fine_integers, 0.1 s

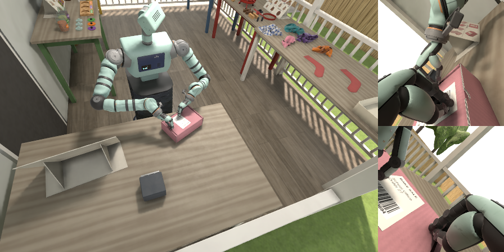R 548 -25 885, 37 22 -90, 78 47 43, 0, tips 12 39 100, 21 43 106, 3 39 102. L 465 65 885, 23 -36 -90, -49 76 -43, 0, tips 11 -39 102, 20 -41 105, 3 -44 105. Base. Camera 1215 -291 1839, -53 31 -79, 42 90 7
54753,-2492,88529,14136,25000,5599,0,1224,3896,9974,2062,4325,10589,334,3865,10242,46474,6540,88459,-8264,28279,-6314,0,1092,-3945,10157,2045,-4072,10514,298,-4448,10543,0,0,0

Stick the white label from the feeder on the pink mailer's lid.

55004,-2654,87937,14202,25022,5561,0,1021,3716,9977,2125,4562,10621,278,4185,10534,46818,4767,88081,-8353,28312,-6273,40,1192,-4345,10057,1945,-3771,10414,398,-4048,10443,-1,-1,-1
